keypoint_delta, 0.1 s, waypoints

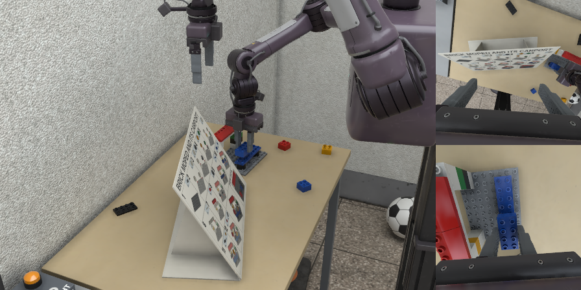R 72 826 1480, 1 100 0, 85 0 -52, 31. L -41 456 1202, 0 100 0, 22 0 98, 110. Base. Camera 902, -1 48 87, 100 1 0

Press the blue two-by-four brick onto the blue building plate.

R500507498526500485474500517 L500500501501499500501499500 B501500500
